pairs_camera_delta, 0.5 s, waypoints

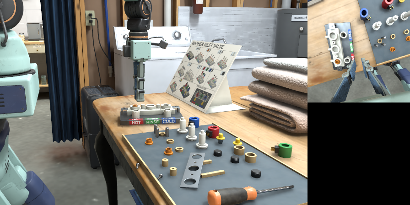R -49 -27 1038, 0 97 26, 27 25 -93, 22. Camera 1112, 0 -97 -25

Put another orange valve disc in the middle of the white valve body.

position x=+32 y=+62 z=-144 rotation rx=-0.3 ry=+0.0 rz=+0.1 grip=+8
